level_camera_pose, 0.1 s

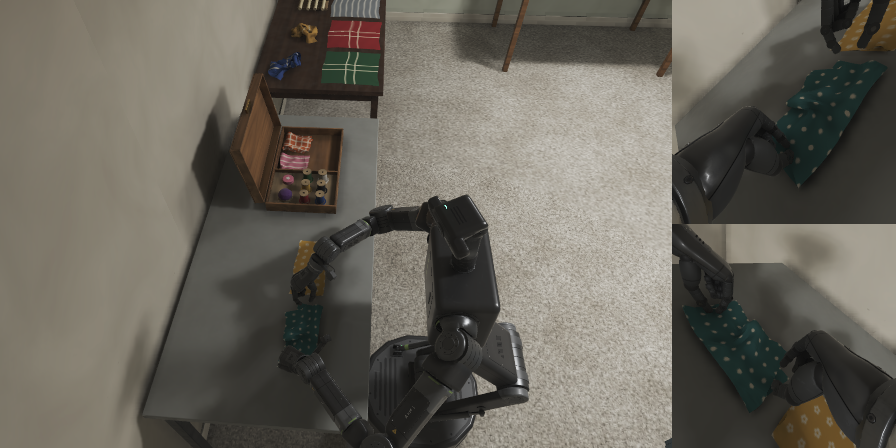R -135 1482 826, 6 97 -23, -94 -3 -34, 13, tips 15 27 124, 16 66 125, 6 44 74, -10 40 66, -21 39 60. L -153 1521 617, 10 98 14, 83 0 -56, 0, tips 16 -37 123, 16 -57 125, 7 -44 73, -9 -41 64, -22 -40 58. Base. Camera 2336, -1 78 62, 100 2 0
R466871456506597477406497466013t500500500i500500500m500500500r500500500l500500500 L462880404510598514583500444000t500500500i500500500m500500500r500500500l500500500 B500500500

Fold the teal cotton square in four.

R465871455506598479410497457015t499499500i499502500 L462881404510598514583500444002t499503501i499497501m500500499r500500499
